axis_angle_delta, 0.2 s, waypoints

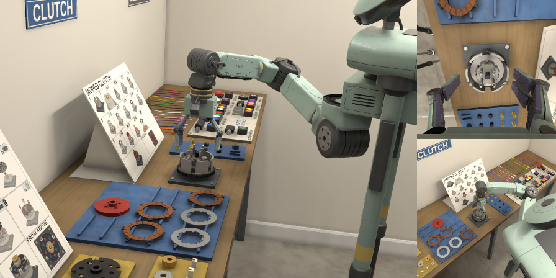R 614 100 923, 0 0 -100, 97 25 0, 101. Base. Camera -13 1371 1426, 40 -86 -32, -89 -44 6

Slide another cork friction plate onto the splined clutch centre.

position: -1.8 2.8 2.0; rotation: 0.03 0.08 -1.00 5.1; gripper: 10.5
base: 0.0 0.0 0.0
